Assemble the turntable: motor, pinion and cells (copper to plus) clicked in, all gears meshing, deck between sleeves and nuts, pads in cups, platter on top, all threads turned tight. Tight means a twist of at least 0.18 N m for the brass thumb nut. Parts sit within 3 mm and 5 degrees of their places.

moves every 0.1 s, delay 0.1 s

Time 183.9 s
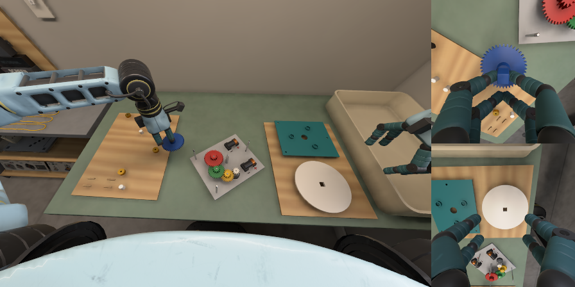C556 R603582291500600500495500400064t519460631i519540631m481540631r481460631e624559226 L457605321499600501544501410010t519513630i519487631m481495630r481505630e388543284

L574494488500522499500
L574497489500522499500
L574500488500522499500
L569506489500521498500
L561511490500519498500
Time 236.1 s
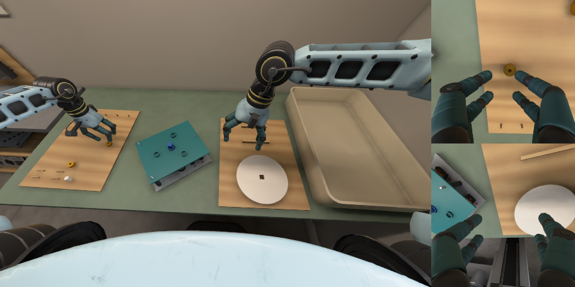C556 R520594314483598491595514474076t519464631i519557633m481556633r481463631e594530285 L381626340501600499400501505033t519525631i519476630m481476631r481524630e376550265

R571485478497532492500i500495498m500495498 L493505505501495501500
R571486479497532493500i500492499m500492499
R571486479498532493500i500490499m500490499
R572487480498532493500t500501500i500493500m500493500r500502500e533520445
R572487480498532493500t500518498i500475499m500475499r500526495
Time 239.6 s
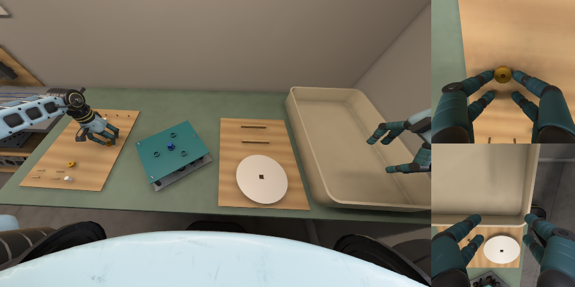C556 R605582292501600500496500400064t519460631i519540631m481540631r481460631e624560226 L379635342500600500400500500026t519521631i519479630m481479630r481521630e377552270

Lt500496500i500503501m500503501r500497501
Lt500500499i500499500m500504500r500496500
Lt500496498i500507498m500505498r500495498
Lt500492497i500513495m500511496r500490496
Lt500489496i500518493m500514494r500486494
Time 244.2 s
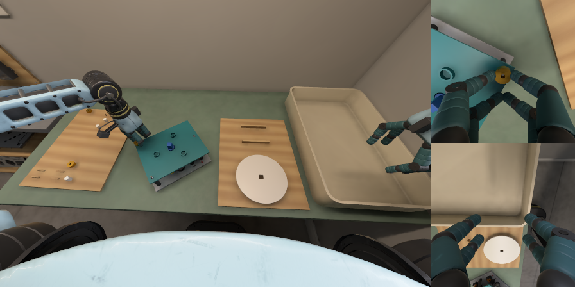C556 R605582292501600500496500400064t519460631i519540631m481540631r481460631e624560226 L425616329500600500422500563019t519517631i519482631m481494628r481507628e378546271

L504500489500573500500e498503497
L502500488500573499500e497503495
L499500488500574499500e495502491
L497500488500574499500e495503491
L495500489500573500500e494503489
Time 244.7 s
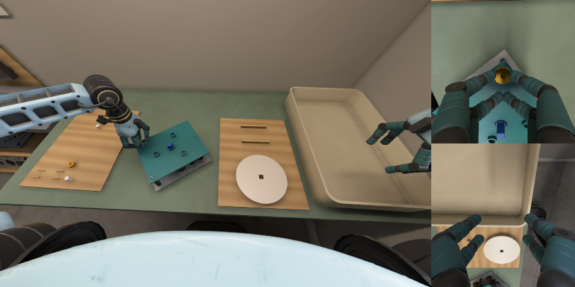C556 R605582292501600500496500400064t519460631i519540631m481540631r481460631e624559226 L427617325500600500521500598019t519517631i519482631m481494628r481507628e377546270

L492500490500573500500e495504490
L490500492500573500500e494503488
L489500494500573500500e494503488
L488500496500573500500e496503491
L488500499500573500500e497503493
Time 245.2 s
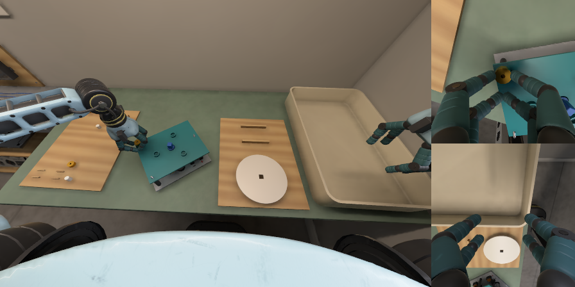C556 R605582292501600500496500400064t519460631i519540631m481540631r481460631e624560226 L424617322500600500596500527019t519517631i519482631m481494628r481507628e375548265

L488500502500574500500e498502495
L489500504500574499500e499500497
L490500506500573499500
L491500508500573500500
R500500499 L494500509501573500500
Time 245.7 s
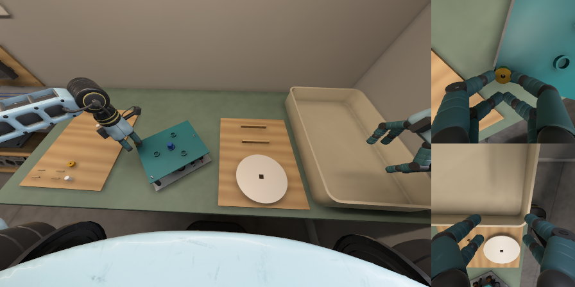C556 R605582293501600500496500400064t519460631i519540631m481540631r481460631e624560226 L420617323501600500568499426019t519517631i519482631m481494628r481507628e374549263

L496500510501574500500
L499500511500574500500
L500500510500569500500t500493498i500512496m500503499r500497499e505496511
L501500507500549500500t500498500i500504499m500501500r500499500e503495507
L501500503501526500500t500501500i500499500m500499500r500501500
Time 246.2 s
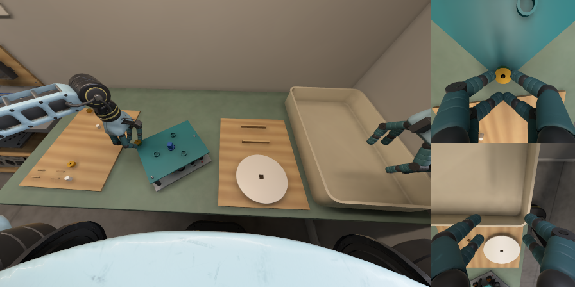C556 R605582292501600500496500400064t519460631i519540631m481540631r481460631e624560226 L418617327500600499468500405019t519518631i519482631m481494628r481507628e375549265

Lt500503500i500497500m500497500r500503500
Lt500505500i500495500m500495500r500505500
Lt500506500i500493500m500488502r500511502
Lt500503499i500496500m500488502r500512502
Li500499500m500489502r500510502
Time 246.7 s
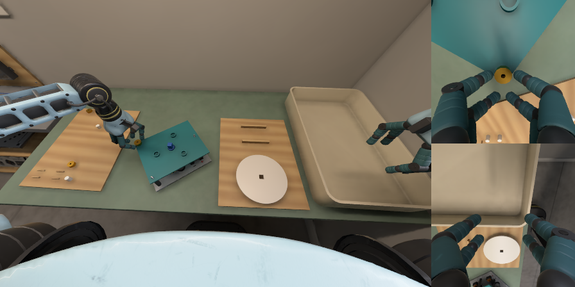C556 R605582292501600500496500400064t519460631i519540631m481540631r481460631e624560226 L419617328500600500455500411032t519524632i519476631m481486629r481514629e375548266

L499499498500496500500r500507501
L499500495500475500500m500496501r500504501
L498501492500452500500
L499501489500434500500
L500500488500428500500
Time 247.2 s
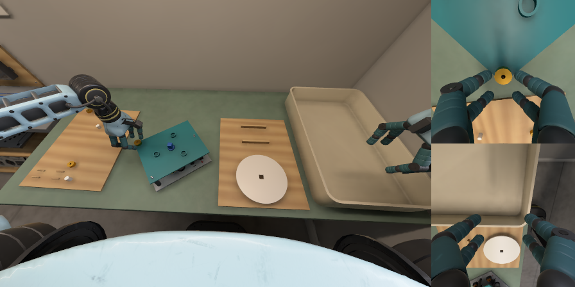C556 R605582292501600500496500400064t519460631i519540631m481540631r481460631e624560226 L418617326500600500488500401032t519524631i519476631m481477631r481523631e375548265

L503500488500426500500
L505500489500426500500e499499496
L508500491500426500500e499497498
L509499493500426500500e501497502
L511499495500426500500e502499505
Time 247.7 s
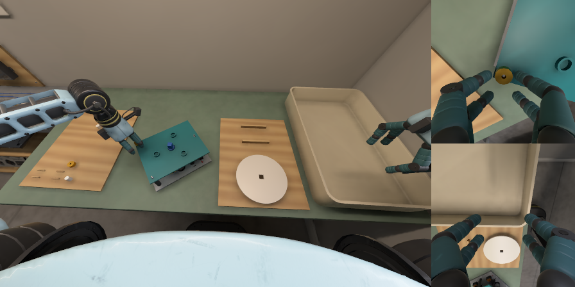C556 R605582292501600500496500400064t519460631i519540631m481540631r481460631e624560226 L420617322500600500583500445032t519524631i519476631m481477631r481523631e374549262

L511499497500426500500e503497507
L511500500500426500500e503496508
L511500502500426500500e504496510
L510500505500426500500e504496510
L509500507500426500500e506496513
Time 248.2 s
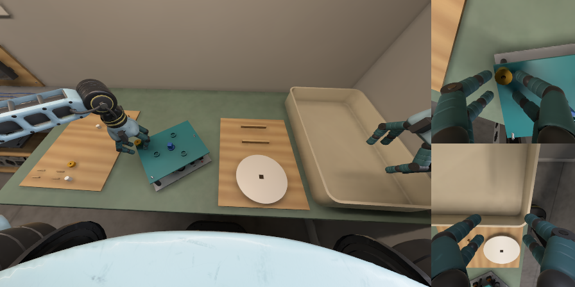C556 R605582292501600500496500400064t519460631i519540631m481540631r481460631e624560226 L425617322500600500587500549032t519524631i519476631m481477631r481523631e375548265

L506499509500425500500e506496512
L504499510500425500500e505495510
L502499510501426500500
L500499511501426500500
L497500510500426500500
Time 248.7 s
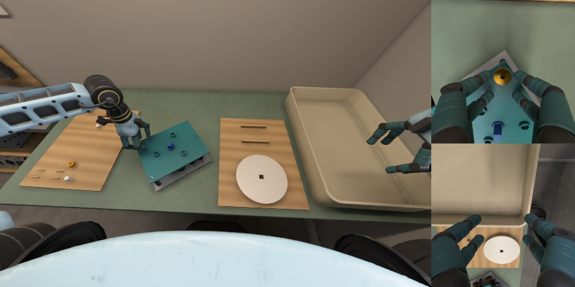C556 R605582292501600500496500400064t519460631i519540631m481540631r481460631e624560226 L427617326500600500494500600032t519524631i519476631m481477631r481523631e377546270

L494500509500426500500
L492500508500426500500e501498502
L490500506500426500500e501497501
L489499504500426500500
L488499501500426500500t500496500i500505500m500505500r500495500
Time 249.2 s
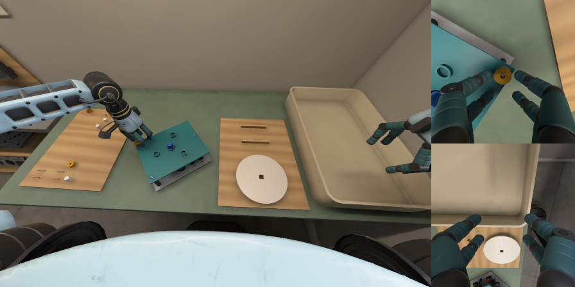C556 R605582292501600500496500400064t519460631i519540631m481540631r481460631e624560226 L425617330500600500408500539032t519524631i519476631m481477631r481523631e378546271

L488499498500426500500
L489500497500430500500t500496500i500505500m500505500
L492500497500451500500t500496500i500505500m500504500r500496500
L496500498500474500500t500496500m500503500r500497500
Lt500501500i500501500m500501500r500499500
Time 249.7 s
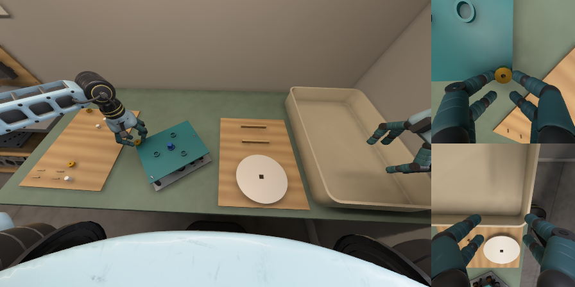C556 R605582292501600500496500400064t519460631i519540631m481540631r481460631e624560226 L420617330500600500415500448022t519519631i519481631m481483631r481517631e377547269

Lt500497499i500507498m500505498r500495498
Lt500493497i500512495m500511496r500490496
L500500499500504500500t500491497i500515494m500513495r500487495
L503500500500525500500e502494503
L507499501500548500500t500491497i500515495m500506498
